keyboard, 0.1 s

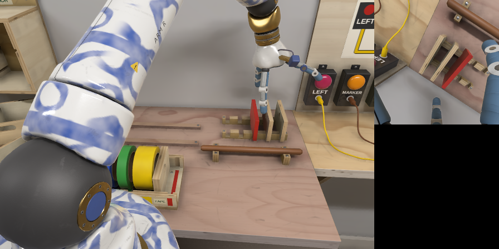R 235 380 681, 27 96 -4, -96 27 10, 142, tips 0 -112 126, 74 42 145, -74 43 145. Base. Camera 527, -2 58 82, 100 4 0

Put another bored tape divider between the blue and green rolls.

> d8 f5 w3
